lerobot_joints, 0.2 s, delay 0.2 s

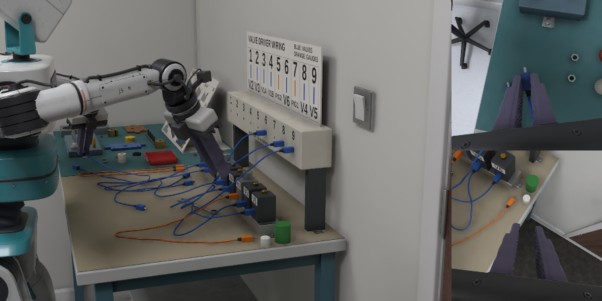R joints 133 77 -122 103 103 -67 -5, 512 -372 220, 44 25 -86, 49 -87 0, 23. L joints 83 111 -98 133 64 -96 137, 191 549 58, -17 40 -90, 92 40 0, 13. Torso joints 377. Base. Camera 264 -1794 626, 18 95 -24, 98 -19 -2
{"right_j1.pos": 132.9, "right_j2.pos": 77.2, "right_j3.pos": -122.3, "right_j4.pos": 103.4, "right_j5.pos": 103.5, "right_j6.pos": -67.3, "right_j7.pos": -5.3, "right_grip.pos": 18, "left_j1.pos": 82.6, "left_j2.pos": 111.3, "left_j3.pos": -98.1, "left_j4.pos": 132.7, "left_j5.pos": 63.7, "left_j6.pos": -95.7, "left_j7.pos": 136.7, "left_grip.pos": 10, "t1.pos": 376.6, "forward.pos": 0.0, "left.pos": 0.0, "turn_left.pos": 0.0}

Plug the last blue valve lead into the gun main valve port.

{"right_j1.pos": 132.8, "right_j2.pos": 77.2, "right_j3.pos": -122.4, "right_j4.pos": 103.5, "right_j5.pos": 103.3, "right_j6.pos": -67.2, "right_j7.pos": -5.2, "right_grip.pos": 18, "left_j1.pos": 85.8, "left_j2.pos": 118.5, "left_j3.pos": -90.0, "left_j4.pos": 138.7, "left_j5.pos": 65.6, "left_j6.pos": -98.0, "left_j7.pos": 116.6, "left_grip.pos": 0, "t1.pos": 377.7, "forward.pos": 0.0, "left.pos": -0.1, "turn_left.pos": 0.0}
